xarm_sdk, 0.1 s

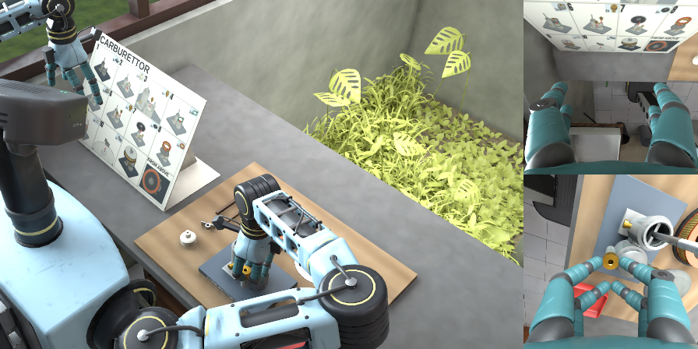R 389 -124 103, 0 0 -100, 94 34 0, 20, tips 19 -18 131, 19 18 131, -19 8 127, -19 -8 127. L 371 432 274, 0 0 -100, 0 -100 0, 112, tips 19 66 131, 19 -66 131, -19 -66 131, -19 66 131. Base. Camera -143 -593 1054, 55 48 -69, 69 -73 4
right.set_servo_cartesian([389.4, -124.4, 103.3, -179.9, 0.2, 109.7])
right.set_gripper_position(150)
right.move_thumb(19.0, -17.8, 131.1)
right.move_index(18.6, 18.1, 130.7)
right.move_middle(-18.6, 7.5, 127.0)
right.move_ring(-18.6, -7.8, 126.9)
left.set_servo_cartesian([370.9, 432.4, 274.3, 179.9, 0.1, 0.0])
left.set_gripper_position(850)
left.move_thumb(18.6, 66.1, 131.0)
left.move_index(18.6, -66.1, 131.0)
left.move_middle(-18.6, -66.1, 131.0)
left.move_ring(-18.6, 66.1, 131.0)
base.move(0.0, 0.0, 0.0)

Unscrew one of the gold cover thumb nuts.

right.set_servo_cartesian([378.7, -124.3, 103.0, -180.3, 0.1, 77.2])
right.set_gripper_position(204)
right.move_thumb(19.0, -20.9, 131.0)
right.move_index(18.6, 22.2, 130.6)
right.move_middle(-18.6, 11.7, 126.9)
right.move_ring(-18.6, -12.0, 126.9)
left.set_servo_cartesian([370.7, 432.1, 274.4, 179.9, 0.1, 0.0])
base.move(0.0, -0.1, 0.0)
